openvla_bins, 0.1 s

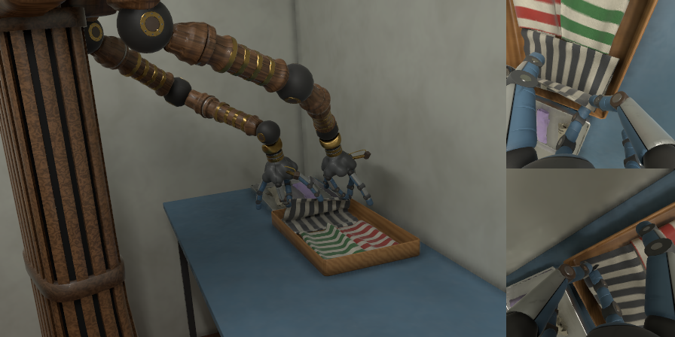R 354 94 1943, 34 83 44, -77 51 -37, 0, tips 0 -9 180, 115 0 177, 0 9 181, -121 0 176. L 129 122 1874, 27 86 42, -22 48 -85, 0, tips 0 9 176, 116 0 177, 0 -9 176, -116 0 177. Base. Camera 725, -8 -96 -26

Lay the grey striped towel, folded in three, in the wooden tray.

129 131 125 128 130 128 0 128 128 128 128 128 128 128 128 128 128 128 128 130 132 125 128 128 128 0 128 128 128 128 128 128 128 128 128 128 128 128 128 128 128
